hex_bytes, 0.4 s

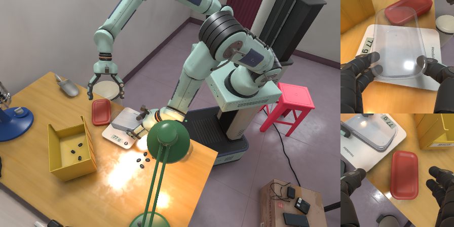R -280 735 692, -3 86 -52, -96 -16 -22, 130, tips 0 -77 177, 15 75 178, -15 76 178. L -122 801 553, -67 71 20, 28 0 96, 73, tips 0 52 177, 15 -45 179, -15 -43 178. Camera 1590, 5 78 62, 100 -7 0

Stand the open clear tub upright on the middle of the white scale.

8287CE79E7CE8077E32448008008008008008008008008008008008008008008007948008448028007AD8048007A9803
